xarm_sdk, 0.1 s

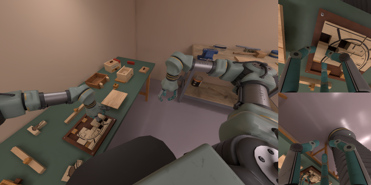R 405 -347 170, 0 0 -100, -93 37 0, 39, tips 0 -25 146, 20 11 147, -30 17 147. L 510 87 45, 3 -1 -100, -100 -7 -3, 34, tips 0 9 147, 28 -17 148, -28 -17 148. Base. Camera 102 -34 607, 66 -28 -70, -39 -92 0
right.set_servo_cartesian([405.1, -346.8, 170.2, 180.0, 0.1, -111.8])
right.set_gripper_position(232)
right.move_thumb(0.0, -25.1, 146.3)
right.move_index(19.7, 11.0, 147.2)
right.move_middle(-29.9, 17.3, 146.6)
left.set_servo_cartesian([510.2, 87.0, 44.9, -178.3, -0.5, -86.2])
left.set_gripper_position(203)
left.move_thumb(0.0, 9.4, 147.0)
left.move_index(28.0, -17.3, 147.8)
left.move_middle(-27.6, -17.2, 148.0)
base.move(0.0, 0.0, 0.0)

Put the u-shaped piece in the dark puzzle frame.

right.set_servo_cartesian([405.1, -347.0, 170.2, 180.0, 0.1, -111.8])
right.set_gripper_position(229)
right.move_index(19.1, 11.7, 147.8)
right.move_middle(-30.1, 17.7, 146.5)
left.set_servo_cartesian([509.5, 86.9, 39.6, -178.3, -0.5, -86.2])
left.set_gripper_position(114)
left.move_thumb(0.0, -0.4, 142.3)
left.move_index(18.4, -9.8, 144.8)
left.move_middle(-17.6, -9.5, 144.8)
base.move(0.0, -0.1, 0.0)
